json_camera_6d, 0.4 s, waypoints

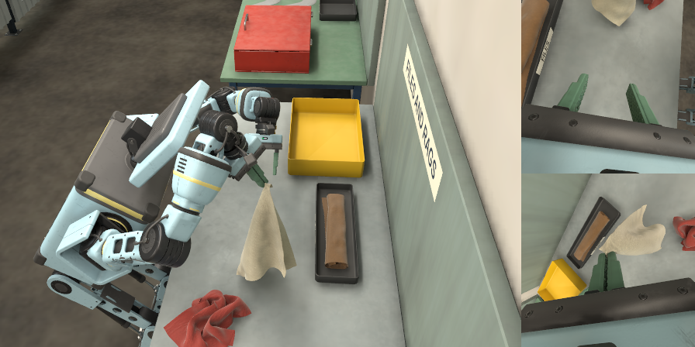R 3 20 1329, 49 63 60, -61 74 -28, 2. L 11 -8 1691, -4 100 1, -100 -5 8, 59. Base. Camera 1276, -3 -76 -65
{"right": {"position": [0.003, 0.020, 1.329], "rotation": [0.622, 0.232, -0.748, -0.610, 0.742, -0.278], "gripper": 0.002}, "left": {"position": [0.011, -0.008, 1.691], "rotation": [-0.077, 0.011, -0.997, -0.996, -0.046, 0.077], "gripper": 0.059}, "base": [0.000, 0.000, 0.000]}

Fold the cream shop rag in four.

{"right": {"position": [0.002, 0.020, 1.329], "rotation": [0.622, 0.232, -0.748, -0.610, 0.743, -0.277], "gripper": 0.000}, "left": {"position": [0.011, -0.008, 1.691], "rotation": [-0.078, 0.011, -0.997, -0.996, -0.045, 0.077], "gripper": 0.059}, "base": [0.000, 0.000, 0.000]}
